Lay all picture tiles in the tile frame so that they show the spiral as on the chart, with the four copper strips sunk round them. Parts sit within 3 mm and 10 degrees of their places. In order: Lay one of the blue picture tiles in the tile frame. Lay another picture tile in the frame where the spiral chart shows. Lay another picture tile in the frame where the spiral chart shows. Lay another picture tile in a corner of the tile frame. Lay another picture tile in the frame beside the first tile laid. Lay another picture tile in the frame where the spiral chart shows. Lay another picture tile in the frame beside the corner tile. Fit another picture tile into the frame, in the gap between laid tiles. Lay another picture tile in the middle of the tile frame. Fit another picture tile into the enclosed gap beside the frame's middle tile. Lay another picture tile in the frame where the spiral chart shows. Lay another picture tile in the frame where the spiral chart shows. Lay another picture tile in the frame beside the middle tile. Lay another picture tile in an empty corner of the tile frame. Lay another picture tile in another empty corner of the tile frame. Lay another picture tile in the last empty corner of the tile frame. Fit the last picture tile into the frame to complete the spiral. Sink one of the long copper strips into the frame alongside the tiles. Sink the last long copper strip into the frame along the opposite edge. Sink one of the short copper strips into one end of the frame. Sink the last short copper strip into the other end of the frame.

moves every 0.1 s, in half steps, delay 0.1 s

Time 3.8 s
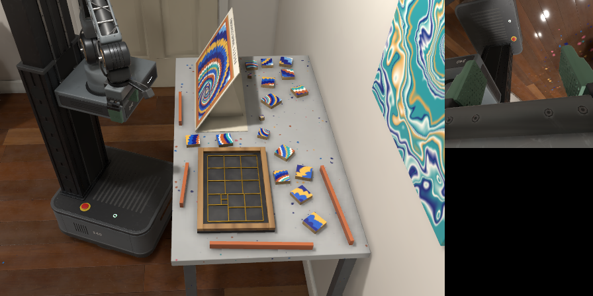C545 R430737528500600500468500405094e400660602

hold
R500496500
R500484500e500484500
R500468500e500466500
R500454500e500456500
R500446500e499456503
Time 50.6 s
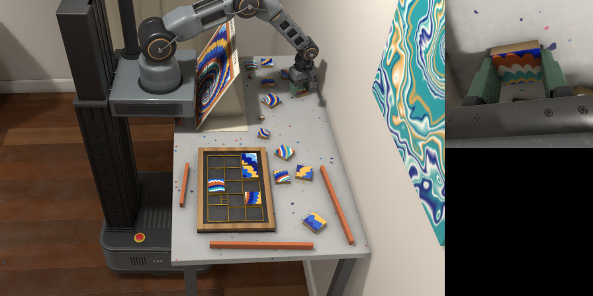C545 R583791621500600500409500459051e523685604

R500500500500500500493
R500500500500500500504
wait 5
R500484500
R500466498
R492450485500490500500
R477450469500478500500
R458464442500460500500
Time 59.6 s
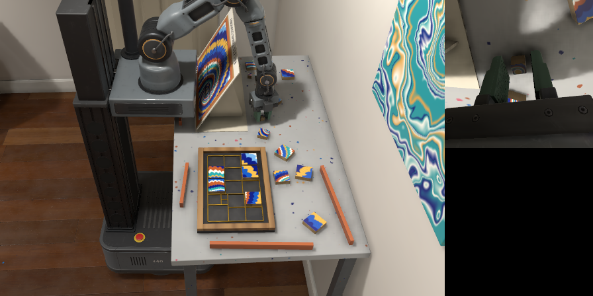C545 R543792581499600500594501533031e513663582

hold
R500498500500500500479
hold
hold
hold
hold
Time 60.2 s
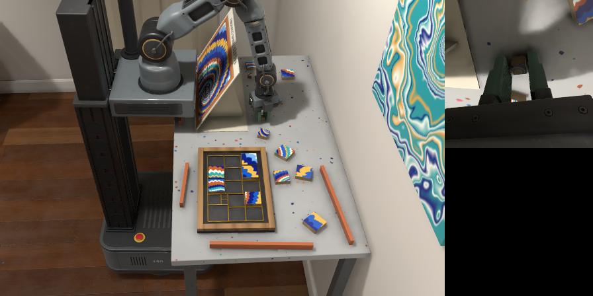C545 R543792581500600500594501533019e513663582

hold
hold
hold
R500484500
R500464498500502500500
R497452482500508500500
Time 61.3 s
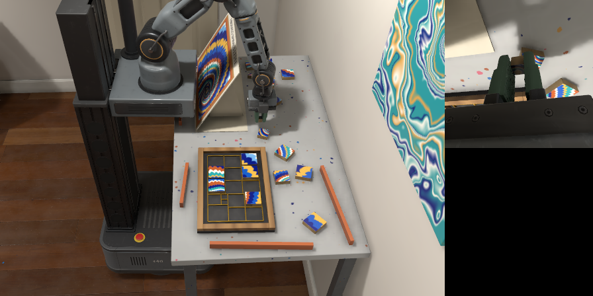C545 R538780564500600500600500502016e504655574

R453502372498570500500
R453500372498570500500
R451500372498570500500
R449502372498568500500
R447502373500570500500
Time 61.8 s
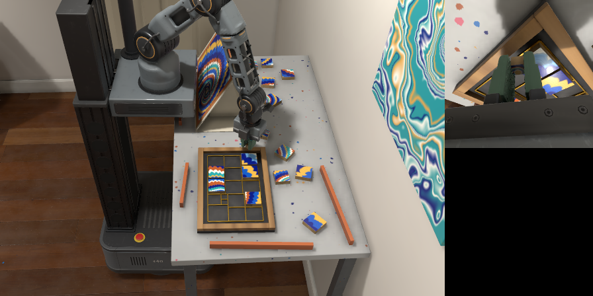C545 R526780530500600500582500442016e496655554

R449502370500570500500
R449502370498570502500
R451504374498568502500
R454506378498566500500
R458510387500560500500
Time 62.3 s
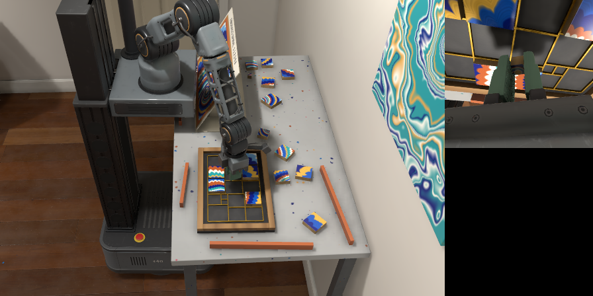C545 R513781497500600500532500405016e486661537

R468512414500546500500
R479512447498528500500
R492506475498514500500
hold
hold
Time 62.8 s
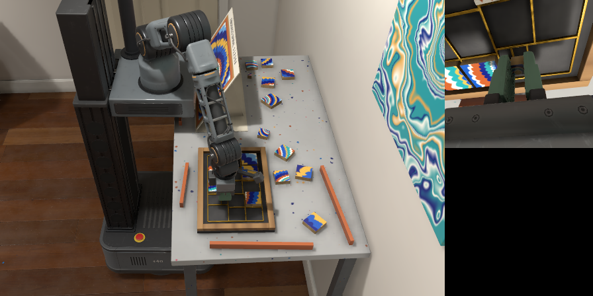C545 R507783480501600500503500400016e481668527

R500502500
R500502500
R500508500
R502514500
R502518500
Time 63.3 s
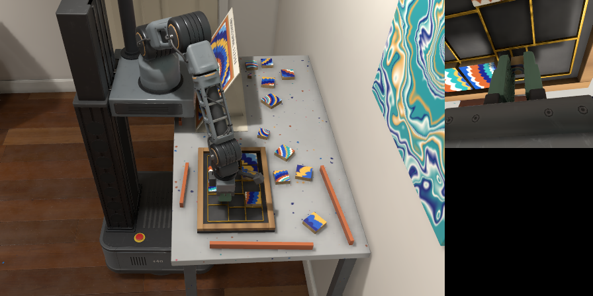C545 R507784480501600500503500400016e481668527

R500518500
R500518500
R500516498
hold
R500504500
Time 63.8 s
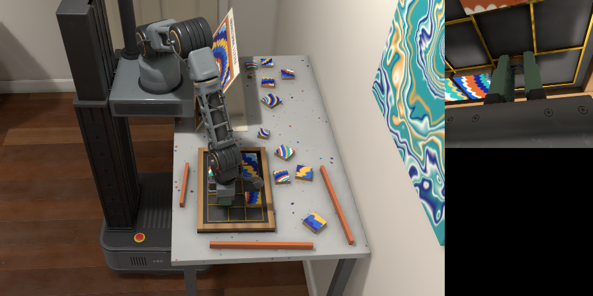C545 R507788480501600500503500400016e482672525

hold
hold
R500500500
hold
hold
hold
R500500500500500500510
R500500500500500500506
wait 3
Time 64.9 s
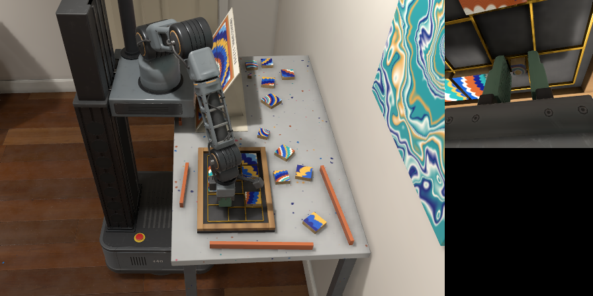C545 R507788480501600500503500400026e482672525

hold
hold
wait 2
R500486500
R502470502500500500540
R515460508500492500540
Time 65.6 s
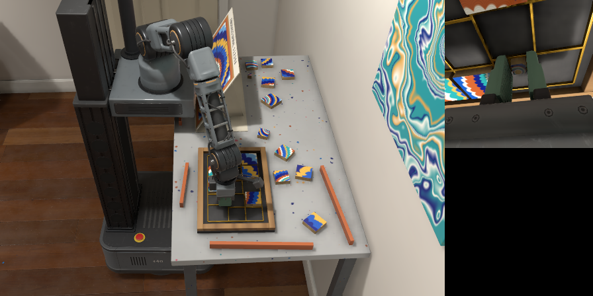C545 R507787480501600500503500400022e482671526

R535460517500482500540
R564474530500464502537
R590490542500448502500
R608500552500440500500
R614500555500436500500
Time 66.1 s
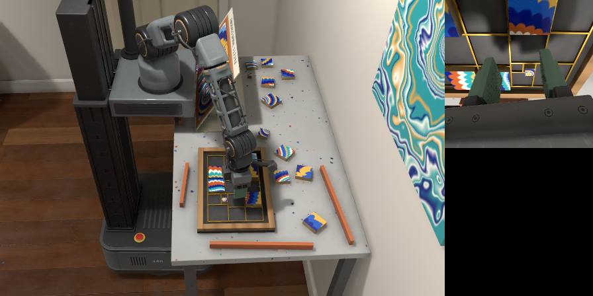C545 R520780486500600500527500404055e488667532

R616500556500434500500
R618502556500432500500
R616502554502434500500
R616502554502434498500
R612504553500438498500
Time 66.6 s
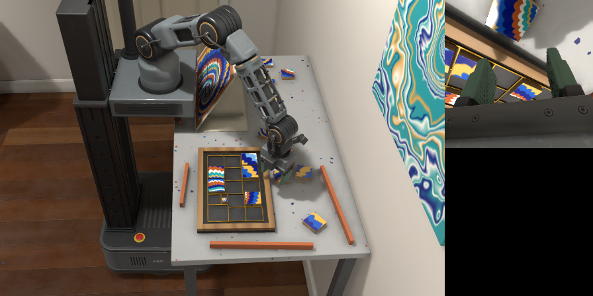C545 R553780502499600500581500441065e506675542

R601508549500442500500
R577510536500456500500
R548508523500472498500
R522504509500488498500
hold
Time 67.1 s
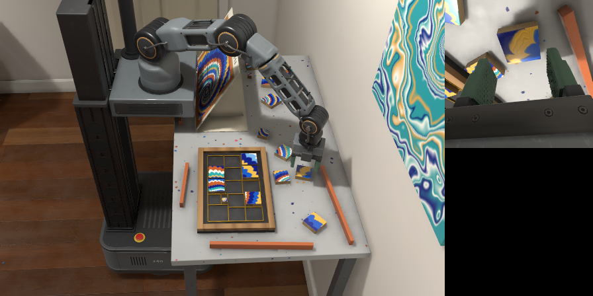C545 R573781512500600499597500476065e514683547

hold
hold
R500500500
hold
R500510500
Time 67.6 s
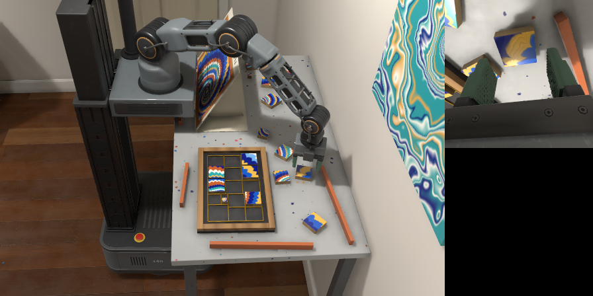C545 R574782512500600499597500478065e514684547

R496526503
R496538503
R498540500
R500532500
R500520500
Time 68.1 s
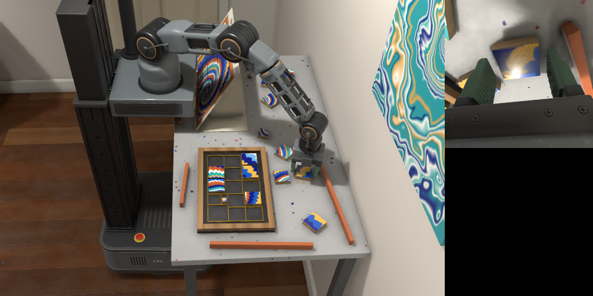C545 R574789513500600499597500478065e515688547

R500510500
hold
hold
R500498500500500500481
hold
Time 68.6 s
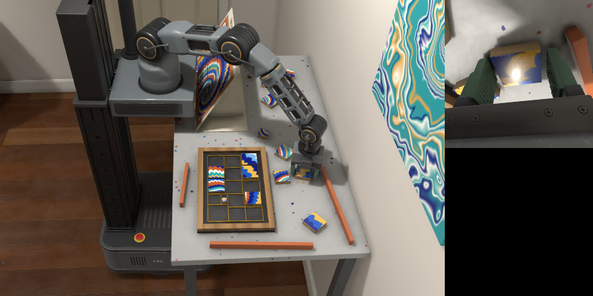C545 R574791513500600499597500478065e516690546

R500500500
hold
hold
hold
hold
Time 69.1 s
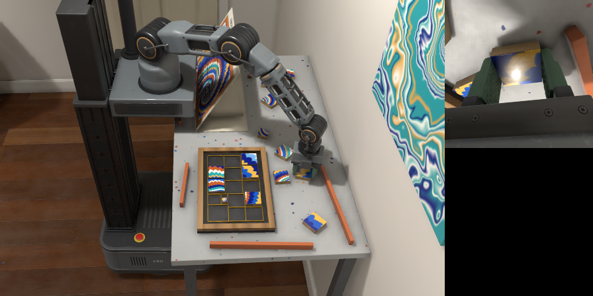C545 R574791513500600499597500478051e516690546

hold
R500500500500500500494
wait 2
R500482500
R498464500500502500500
R484452503500510500500
R462452506502522500500
R431464513502544500500
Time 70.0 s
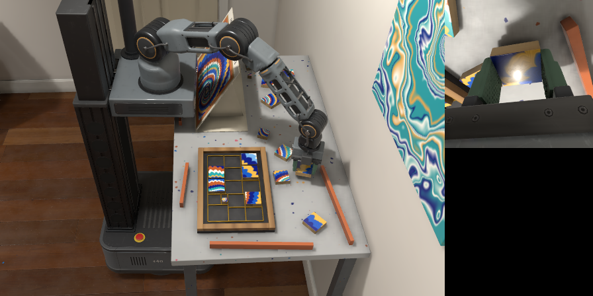C545 R572785513500600499597500475051e514685547

R402482518500564500500
R384494523500574502500
R376498524500580502500
R372500525500582502500
R372502525500582502500
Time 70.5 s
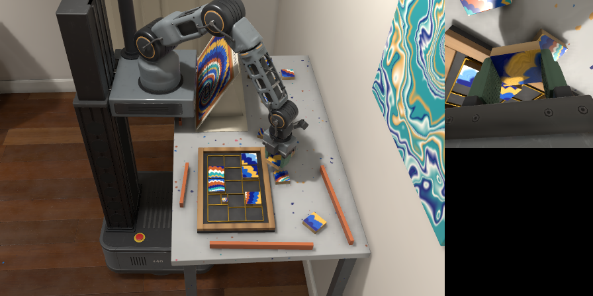C545 R547781517500600500568499427051e503666548

R378506524500578502500
R388508522500572502500
R417510515500552500500
R449510508500534500500
R474508504
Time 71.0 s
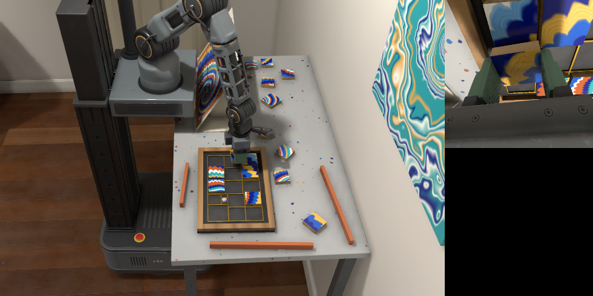C545 R518782523500600500510500400051e491656547

R492504501500506502500
R500500500
hold
R500500500
R500508500
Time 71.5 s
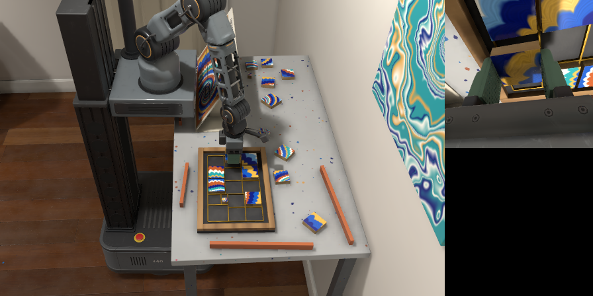C545 R514783523499600500502500400051e491656546

R500516498
R500520498
R500518500
R500516502
R500514500
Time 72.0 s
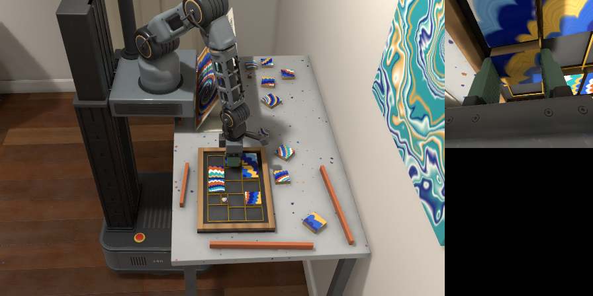C545 R514787523499600500502500400051e492659544

R500510500
R500504500
hold
hold
R500500500
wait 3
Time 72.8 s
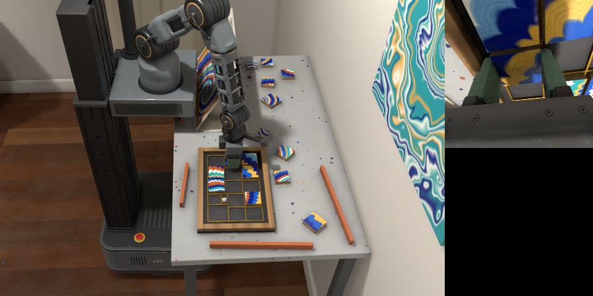C545 R514789523500600500502500400051e493660544

R500500500500500500510
R500500500500500500506
hold
hold
hold
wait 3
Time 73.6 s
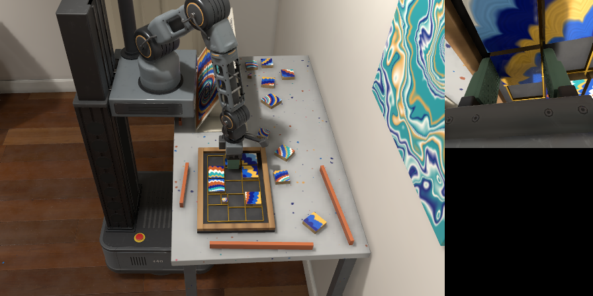C545 R514789523500600500502500400057e493660544

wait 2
R500484500
R502468502500498500508
R514460512
R529462528500500500500
R555476550
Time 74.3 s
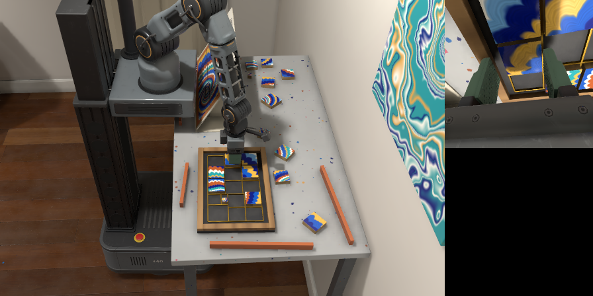C545 R516782525500600500503500400062e491656547

R577490573
R590498591500502500500
R590500603500504500500
R583500612502506500500
R576502617502506500500
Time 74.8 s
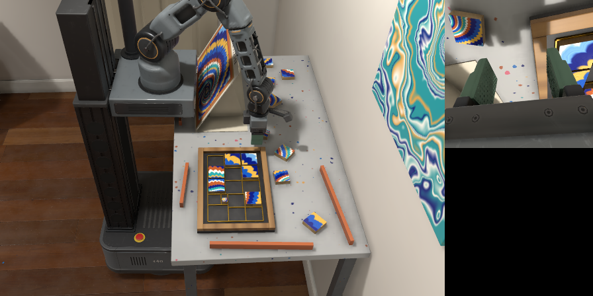C545 R537780547499600499501499400065e500655561

R564500623502506498500
R553500629500508498500
R540500633500508500500
R528500635502508500500
R518500639502508500500
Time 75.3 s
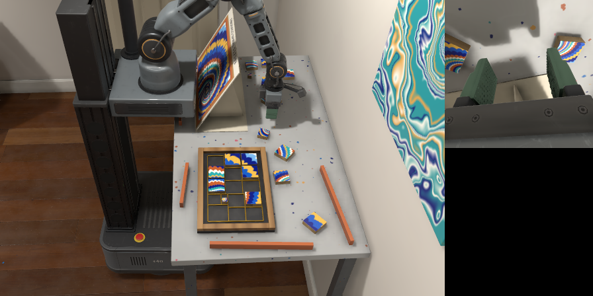C545 R551780581499600499494499400065e508658580

R510500640502508500500
R504502639502508500500
R502502637502508500500
R501504634502506500500
R502508623502504500500
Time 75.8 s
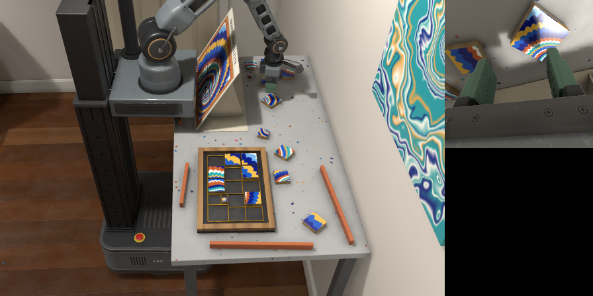C545 R552780621500600499487499401065e508661605

R501510593502504500500
R502510561
R502506528
R501502508
hold
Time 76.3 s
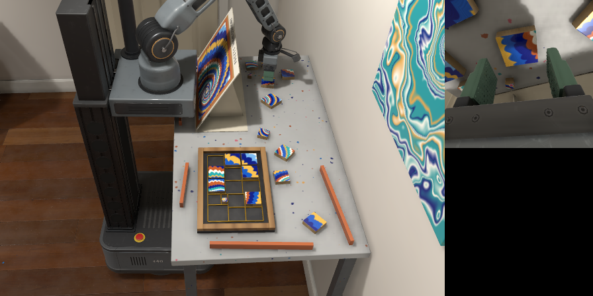C545 R553782635500600500485500401065e508665612

hold
R500518500
R500536500
R500542500
R500538500
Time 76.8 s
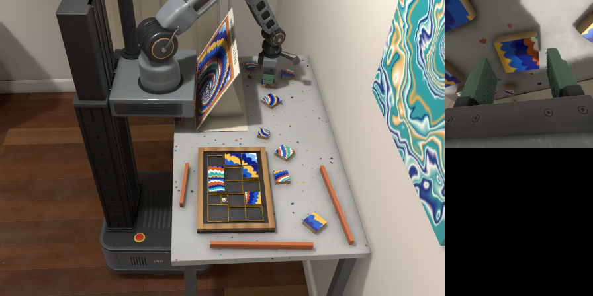C545 R553786635500600500485500401065e509667613

R498526500
R500514500
hold
R500502498
R500500500500500500481
R500500500
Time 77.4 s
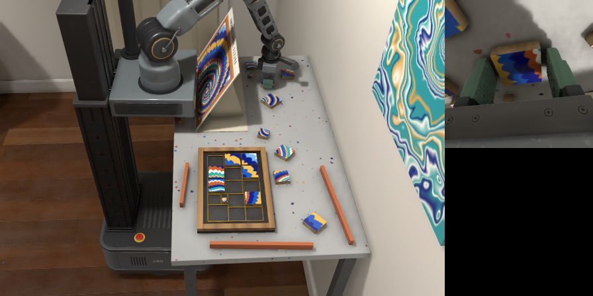C545 R553791635500600500485500401065e512671614

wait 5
R500500500500500500493
R500500500500500500504
hold
hold
hold
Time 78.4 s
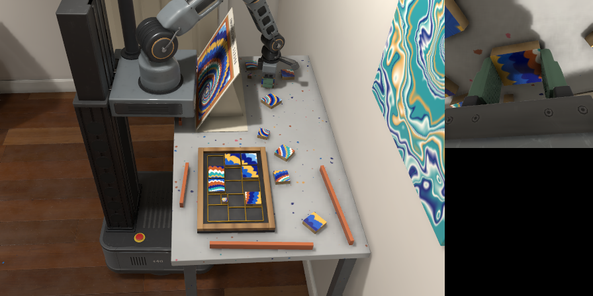C545 R553791635500600500485500401051e512671614

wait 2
R500482500
R499464496
R497452482500504500500
R494452464500510500500
R489464431500520500500
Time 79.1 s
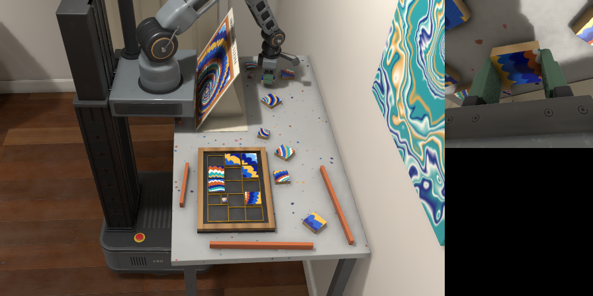C545 R552783631500600500482500402051e508664611

R482482402498528500500
R479494384498534500500
R478498376500536500500
R478500374500536500500
R478500374498536500500
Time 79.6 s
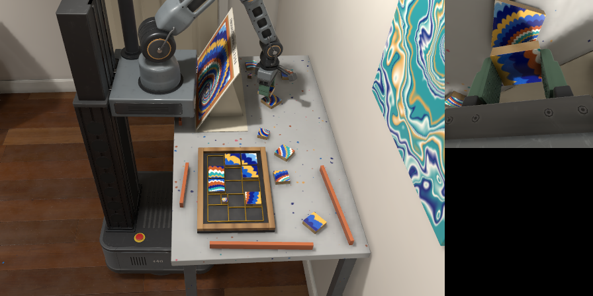C545 R548780605500600501457501410051e507658598

R478500374498536500500
R478500374498536500500
R477500372500536500500
R478500374500536500500
R478502374498538500500
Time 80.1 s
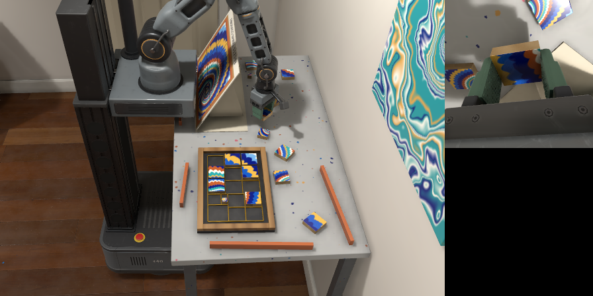C545 R542780572500600501430501429051e505655579

R477502372498538500500
R479500372498536500500
R479500372498536500500
R479500372498538500500
R479502372500536500500
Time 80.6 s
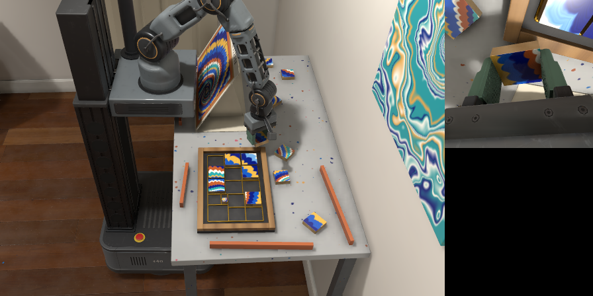C545 R536780538500600500410501456051e501657559

R479502372500536500500
R478504374498536500500
R480506378498536500500
R482510387498532500500
R486512415498524500500
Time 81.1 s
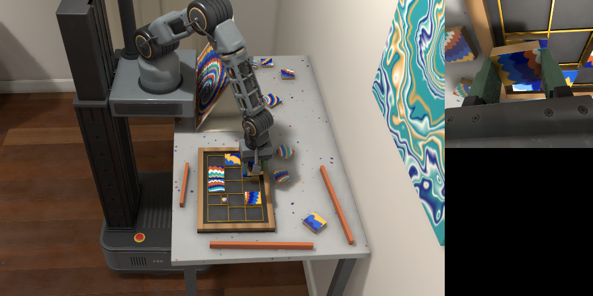C545 R531781505501600501401501488051e495663542

R491510447498514500500
R496506476500506500500
R501502492
hold
hold
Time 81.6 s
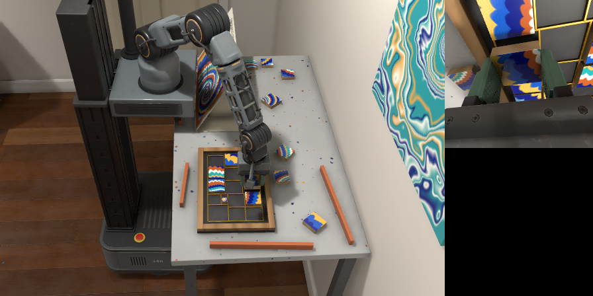C545 R529783495501600500400501497051e493668535

R498508500
R498516500498502500500
R500520500
R500518500
R500518500
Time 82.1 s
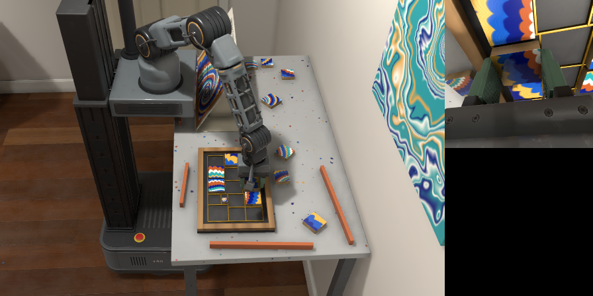C545 R529786495500600499400500498051e494670534

R500516500
hold
hold
R500502500
hold
R500502500500500500510
R500502500500500500506
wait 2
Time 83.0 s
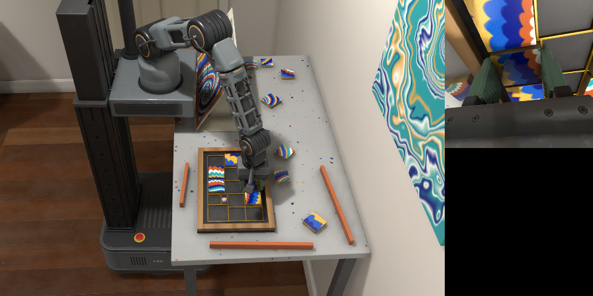C545 R529788495500600500400500498051e495672534

hold
hold
hold
hold
R500484500
R502468502500498500508
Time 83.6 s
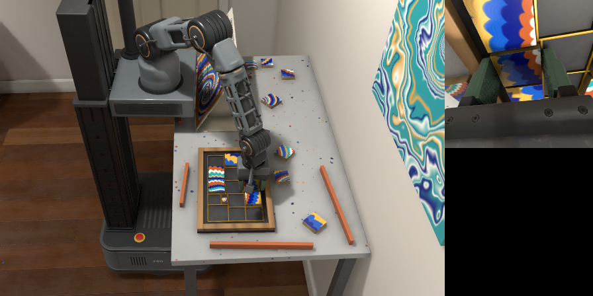C545 R529788495500600500400500498057e495672534

R512458514500490500500
R525462532500480500500
R548474559500464500500
R568490584500448500500
R579500603500438502500
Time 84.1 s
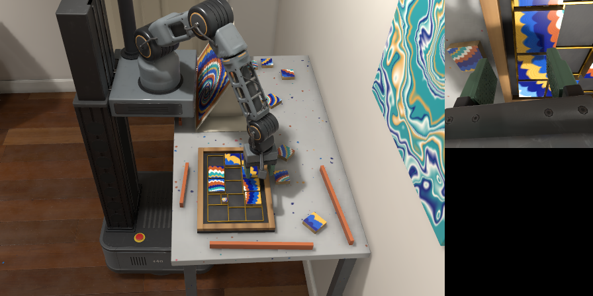C545 R536780505501600499402500478065e496665540

R584502608500434500500
R584504604502434500500
R578508597502440500500
R558510572500454500500
R536508545500472500500
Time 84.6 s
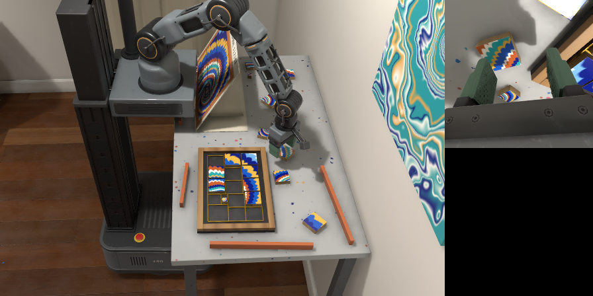C545 R558781533500600499432499427065e509667556

R516504522502486500500
R505502507
hold
hold
R498518500
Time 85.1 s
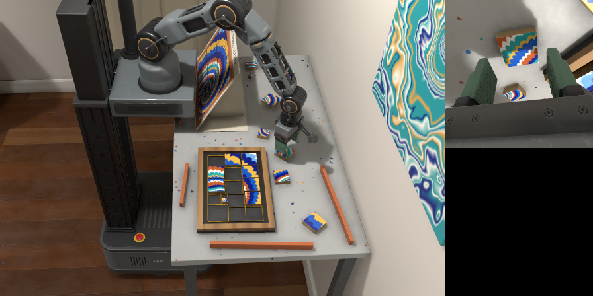C545 R560782536500600500437500422065e510668558

R498536500
R498542500
R500538500
R500526500
R500514500
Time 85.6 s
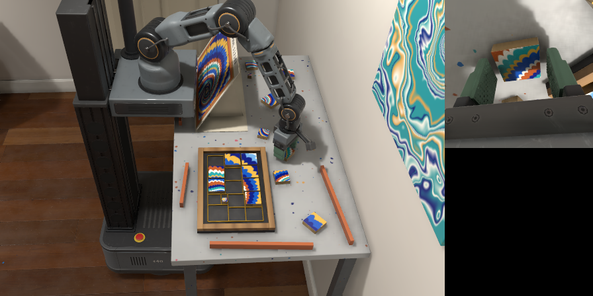C545 R560790536500600500437500423065e513673556

R500504500
hold
R500500500500500500481
hold
hold
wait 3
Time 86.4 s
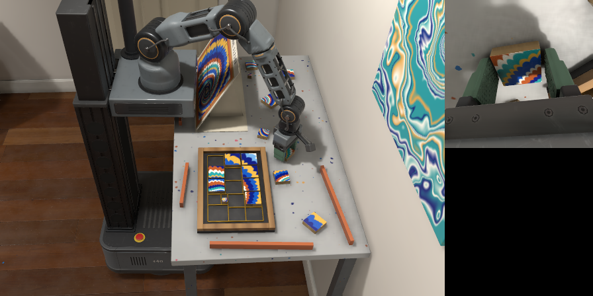C545 R560791536500600500437500423056e514674556

hold
hold
R500500500500500500494
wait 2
R500482500
R498464498
R488452490500494498500
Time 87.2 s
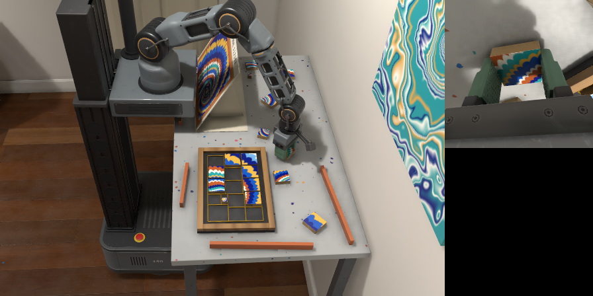C545 R560789536500600500437500423051e513674556

R472452476500488500500
R448464452500478500500
R426482433500466500500
R412496421500460500500
R405500416500458502500
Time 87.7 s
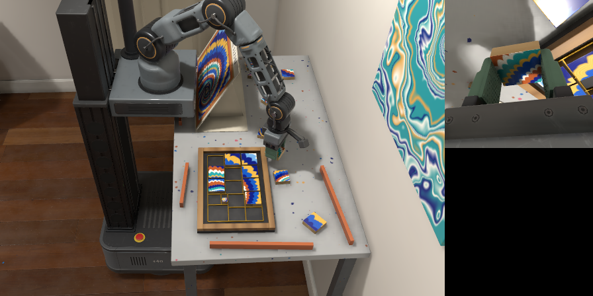C545 R547781524501600500453501411051e505665553

R403502414498456502500
R403502414498456500500
R407504416498458500500
R415508425500462502500
R436512443500470502500
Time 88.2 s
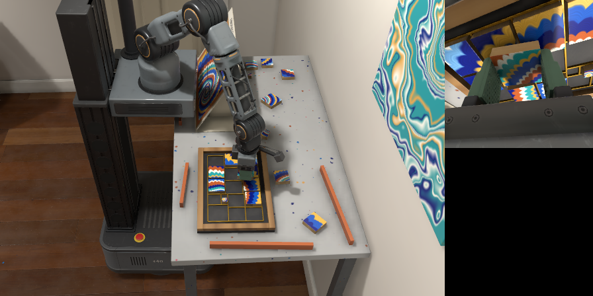C545 R522781502500600500490500400051e492662540

R460510464498482500500
R481506483498490500500
hold
hold
hold
R500508500
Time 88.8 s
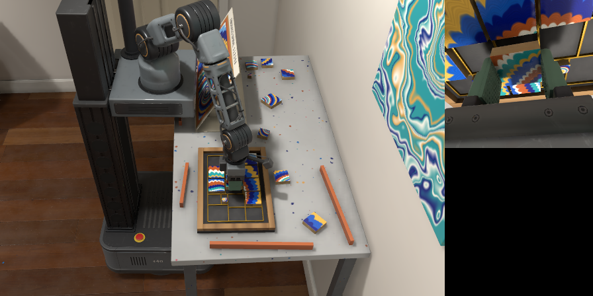C545 R515783495500600500503500400051e487664534

R500516500
R502520500
R502518500
R500518502
R500514500
